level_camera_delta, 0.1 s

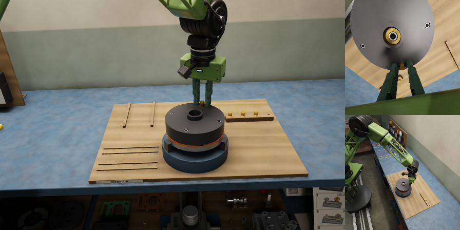R 67 410 735, 0 100 0, -91 0 41, 22. Base. Camera 538, -2 51 86, 100 4 0

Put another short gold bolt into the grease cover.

R503484503500494500500 B500500500
